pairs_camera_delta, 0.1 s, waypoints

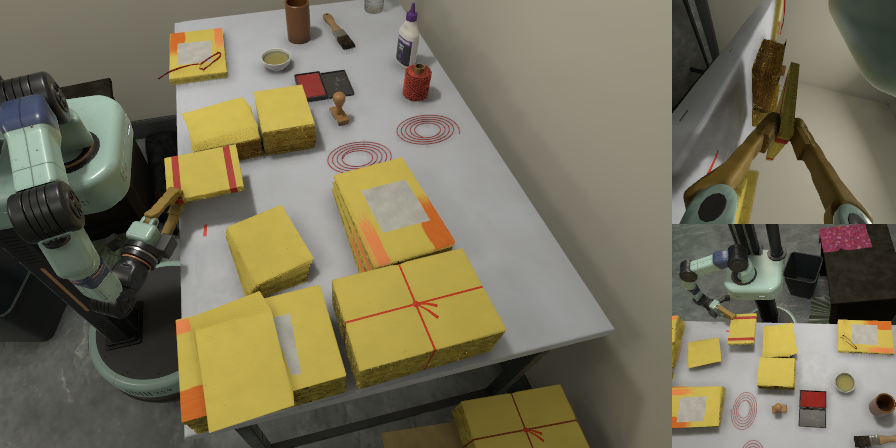R -316 -50 844, 27 -80 53, 0 -55 -83, 13. Camera 717, 0 -59 -80

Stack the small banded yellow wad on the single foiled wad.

position x=+29 y=-45 z=+1 rotation rx=+0.7 ry=-1.0 rz=-2.2 grip=-13
